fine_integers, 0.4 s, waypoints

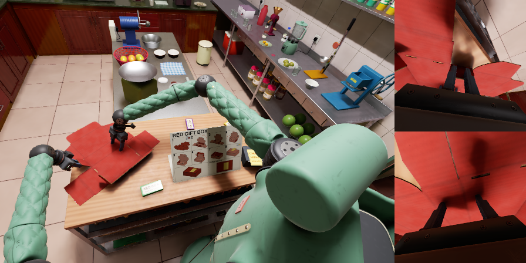R 905 -193 17, 6 33 -94, -98 19 0, 70. L 962 23 57, -7 -42 -90, 98 -18 0, 19. Base. Camera 257 257 1006, 21 -63 -75, -88 -45 13
90489,-19280,1724,-18216,22043,3137,6983,96211,2295,5717,21610,18087,-4838,1899,0,0,0

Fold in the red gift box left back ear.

90305,-19170,453,-18182,22031,3112,7000,95162,-3506,5322,21613,18097,-4866,1899,-7,11,15
